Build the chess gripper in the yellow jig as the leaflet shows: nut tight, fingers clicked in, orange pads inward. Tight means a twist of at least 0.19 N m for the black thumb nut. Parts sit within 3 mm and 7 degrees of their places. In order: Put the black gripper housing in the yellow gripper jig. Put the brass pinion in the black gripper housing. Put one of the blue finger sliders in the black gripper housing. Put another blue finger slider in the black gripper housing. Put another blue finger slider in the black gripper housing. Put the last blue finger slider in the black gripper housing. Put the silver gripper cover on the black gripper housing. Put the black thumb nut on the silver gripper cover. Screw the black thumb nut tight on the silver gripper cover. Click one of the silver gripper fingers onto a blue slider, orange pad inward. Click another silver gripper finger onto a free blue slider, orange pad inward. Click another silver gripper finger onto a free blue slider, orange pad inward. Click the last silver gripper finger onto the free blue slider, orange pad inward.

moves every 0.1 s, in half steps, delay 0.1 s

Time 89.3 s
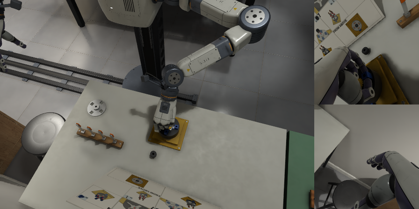C560 R361637385500600500468500405096t515488623i521606624m504606625r487607622l472604602e324620471 L494696340501600495532505595005t517468607i518441608m506455563r490457556l478458551e575628400

L502456500t500503500i499494500m500502507r500501504l500501503
L500454500m500501509r500502507l500501504
L500470500t500498500m500500506r500501504
L500490500m500499504r500499504l501502504
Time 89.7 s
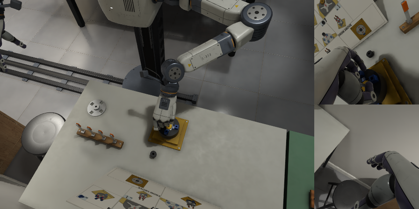C560 R361637385500600500468500405096t515488623i521606624m504606625r487607622l472604602e324620471 L494689340501600495532505595014t517475607i517433608m506457568r490458559l478459554e576626401

Lr500500502
Lr500500502l501501503
Lm500500501
Lt501502504i500496505m500500505r500501501
Lt501512513i498485514m499496521r500501501
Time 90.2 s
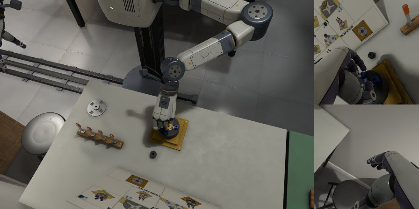C560 R361637385500600500468500405096t515488623i521606624m504606625r487607622l472604602e324620471 L494687340501600495532505595013t517473607i517433608m506456573r490459565l479461559e576625402

Lt500527517i503471516m498475542
Lt498533512i505469510m500452544r500500501
Lt498526504i506481503m501443528
Lt498513499i505493499m502464508
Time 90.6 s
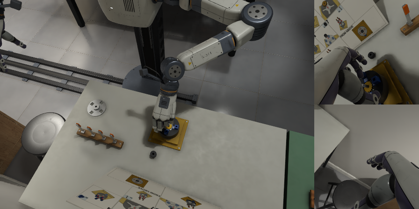C560 R361637385500600500468500405096t515488623i521606624m504606625r487607622l472604602e324620471 L494687340501600495532505595064t517498624i519404625m504434616r490460566l479461559e576625402

Lt499505498i503497499m501481500
Lt499502499
hold
hold
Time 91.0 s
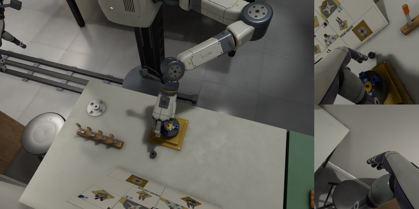C560 R361637385500600500468500405096t515488623i521606624m504606625r487607622l472604602e324620471 L494687340501600495532505595096t515511623i523398626m506395625r490460566l479461559e576625402

hold
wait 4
L485488506500496500500t500492502i500502500m500505500
L466478512500494500500t500483501i500510500m500513500
L439478522500490500500t500484501m500513500e458484459
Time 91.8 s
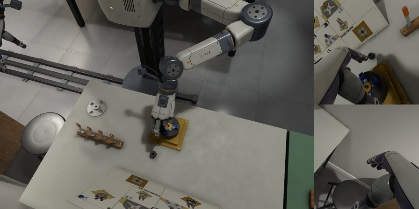C560 R362637385500600500468500405096t515488623i521606624m504606625r487607622l472604602e324620471 L492685341501600495530505595094t515508624i523401626m506397625r490460566l479461559e576625401

L418486529502488500500t500488500i500506499m500512500e440482445
L408496534502486498500t500487500i500508499m500512500
L403502538502484498500t500493500i500511500m500512500
L403506538502484500500t500494500i500511500m500511500
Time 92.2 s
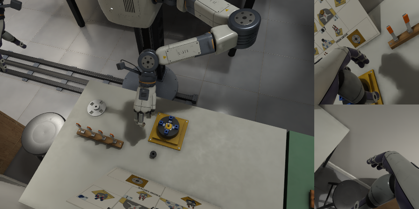C560 R361637385500600500468500405096t515488623i521606624m504606625r487607622l472604602e325621471 L475683347501600496521504598061t515489624i523412626m506414625r490460566l479461559e564622390

L403510538502484502500t500497500i500504500m500505500e393498446
L401514538504484500500t500497500i500504500m500503500e387498451
L401516538504486500500t500501500i500501500
L403520538502486500500t500496500i500504500m500503500r500500499l500500499
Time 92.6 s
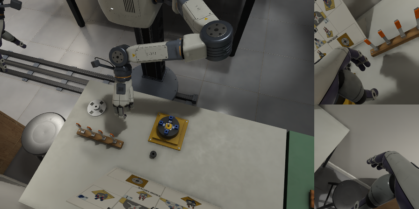C560 R361636385500600500468500405096t515488623i521606624m504606625r487607622l472604602e325621471 L454685355501600498509502600049t515485624i523420626m506422625r490460566l479461559e541622378

L406524536502484500500t500499500i500501500m500501500r500501500l500500501
L406526536502484502500t500493499i500503499m500503499r500500499l500500499e387520488
L408530536502486502500t499500500i500501500m500499500r500500501l500500501e388518496
L416536533500486500500t500501500
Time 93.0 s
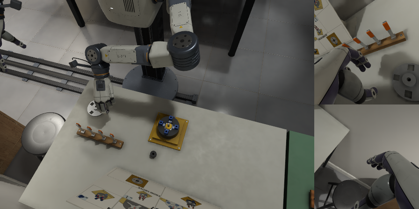C560 R361637385500600500468500405096t515488623i521606624m504606625r487607622l472604602e325621471 L433690363500600500498500600043t515482624i523423625m506424625r490460566l479461559e516626373

L427540528500488500500i500499500
L447540520502492502500
L471536511
L489522505
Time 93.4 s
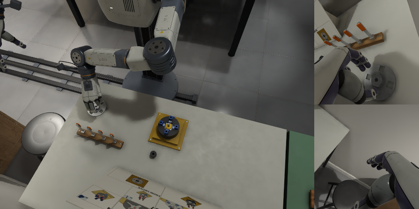C560 R361637385500600500468500405096t515488623i521606624m504606625r487607622l472604602e324620471 L419699369500600501490499600046t515484624i523423625m506423625r490460566l478461560e497633374

hold
hold
hold
L500504498t500495500i500504500m500505500
L500510498
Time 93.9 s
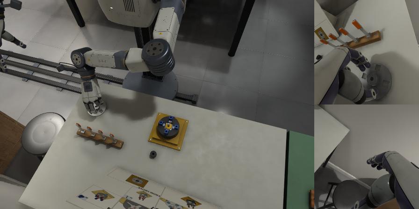C560 R361637385500600500468500405096t515488623i521606624m504606625r487607622l472604602e324620471 L418701369500600500490500600046t515484624i523423625m506423625r490460566l478461560e495635375

L502516498t500495500i500504500m500505500
L502516500t500496500i500504500m500505500
L500514500t500496500i500504500m500505500
L500508500t500496500i500504500m500505500
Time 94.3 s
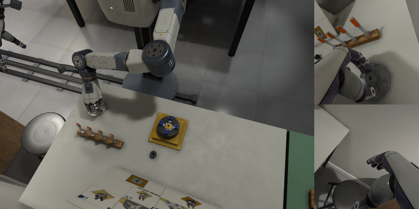C560 R361637385500600500468500405096t515488623i521606624m504606625r487607622l472604602e324620471 L418703369500600500490499600035t515478624i523427625m506429625r490460567l478461560e495636375

L500504500t500496500i500504500m500505500
Lt500496500i500504500m500505500
Lt500501500i500504500m500505500
Lt500501500i500504500m501500500
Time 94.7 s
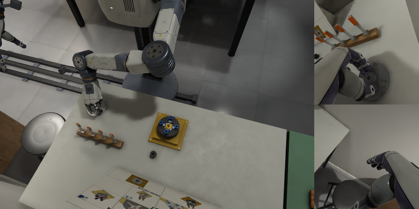C560 R361637385500600500468500405096t515488623i521606624m504606625r487607622l472604602e324620471 L418704369500600500490500600026t515475625i523433625m506435625r490460567l478461560e495637375

Li500504500m500499500
L500500500i500504500
L500496500t500497500i500500499m500502500
L500490500t500492498i500502499m500504499r500500498l501500498
L500484500r500500497e496486500
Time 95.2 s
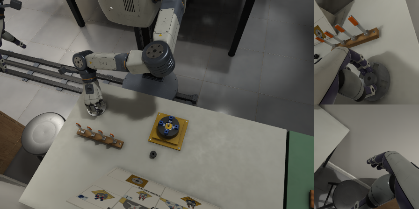C560 R361637385500600500468500405096t515488623i521606624m504606625r487607622l472604602e324620471 L418704369500600501490499600026t515476625i524437625m506435626r490460567l478461560e495637375

L500482500t500494499r500500497l501500497e496484500
L500488500r500500497
L500496500t500498500i500501500m500502500r500500497l500500497
Lt500499501i500502501m500503501r500500503l500500503
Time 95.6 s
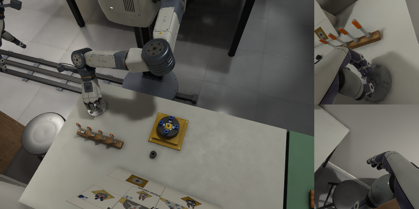C560 R361637385500600500468500405096t515488623i521606624m504606625r487607622l472604602e324620471 L418701369500600500490500600016t515469623i523438625m506438625r490460563l479461557e495634375

Lt500498501i500502501m500504501
Lt500498501i500503501m500504501
Lt500496500i500505500m500505500
Lt500495500i500506500m500506500
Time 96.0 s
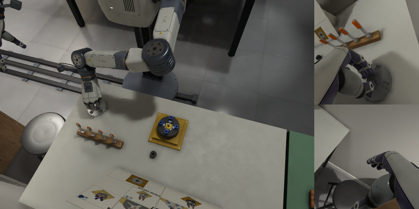C560 R361637385500600500468500405096t515488623i521606624m504606625r487607622l472604602e324620471 L418701369500600500490500600011t515467624i524440626m506442626r490460566l479461560e495634375

Lt499495500i500506500m500506500
Lt499496500i500506499
L500498500500502500500t500512500i500485500m500484499
L502498502500504500500t500522500i501477500m500473500
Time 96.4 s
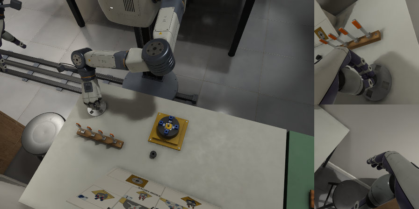C560 R361637385500600500468500405096t515488623i521606624m504606625r487607622l472604602e324620471 L418701369500600500490500600000t515462624i524447626m506449626r490460566l479461560e495634375

L502496502498504500500m500477500
Li500488500m500488500
L500500500
Li499498500
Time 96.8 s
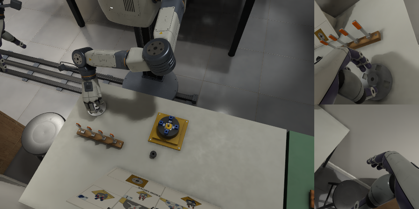C560 R361637385500600500468500405096t515488623i521606624m504606625r487607622l472604602e324620471 L418700369500600500493500600043t515482624i525425626m506424626r490460566l479461560e496634375

hold
Lt500493500i500507500m500506500
L500506500t500494500
L500510500t500495500i500507500m500506500
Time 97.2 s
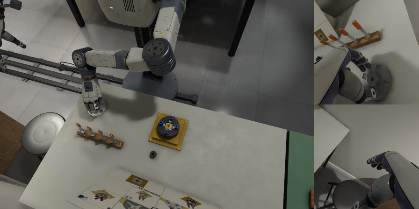C560 R361637385500600500468500405096t515488623i521606624m504606625r487607622l472604602e324620471 L418701369500600500493500600040t515481624i524426626m507426626r490460566l479461560e496634375

L500514500t500496500i500507500m500506500
L500516500t500496500i500507500m500506500
L500514500t500496500i500507500m500506500
L500508500t500495500i500508500m500506500
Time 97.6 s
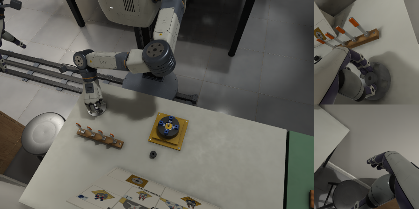C560 R361637385500600500468500405096t515488623i521606624m504606625r487607622l472604602e324620471 L418704369500600500493500600026t515475625i524435626m506433626r490460566l479461560e495636375

L500504500t500500499i500502499m500506500
Lt500497499i499504498m500502499
Lt501492498i499505498m500502498r500500499l500500499
Lt501486497i499507498m500503498r500500497l500500497
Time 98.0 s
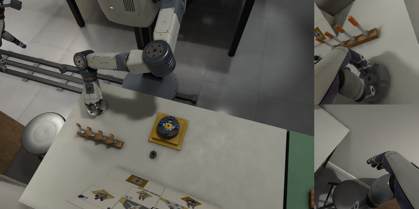C560 R361637385500600500468500405096t515488623i521606624m504606625r487607622l472604602e324620471 L418704369500600499493500600024t515476624i524438625m507437626r490460566l479461560e495636375

Lt501486497m499504498l501500497
Lr500500497
L500496500r500500497l501499497
L500490500
